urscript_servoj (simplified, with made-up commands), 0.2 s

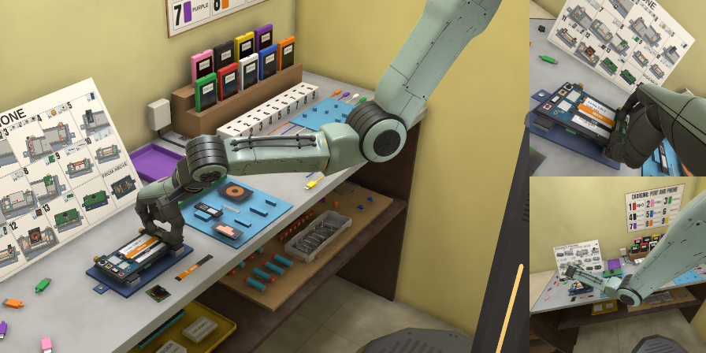R joints -54 25 72 -33 -78 64, 529 449 36, 2 2 -100, 99 -14 1, 12, tips 22 34 129, 23 77 131, 8 53 80, -14 50 70. Torso joints 682. Camera -282 1248 874, 48 -70 -52, -82 -57 1
servoj([-0.9434, 0.4287, 1.2569, -0.5779, -1.3615, 1.1203])
rq_move(228)
set_thumb([0.022, 0.034, 0.129])
set_index([0.023, 0.077, 0.131])
set_middle([0.008, 0.053, 0.080])
set_ring([-0.014, 0.050, 0.070])
set_torso([0.682])

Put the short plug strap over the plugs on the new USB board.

servoj([-0.9434, 0.4277, 1.2446, -0.5790, -1.3466, 1.1305])
rq_move(234)
set_thumb([0.022, 0.035, 0.128])
set_index([0.023, 0.075, 0.130])
set_middle([0.008, 0.053, 0.081])
set_ring([-0.014, 0.050, 0.071])
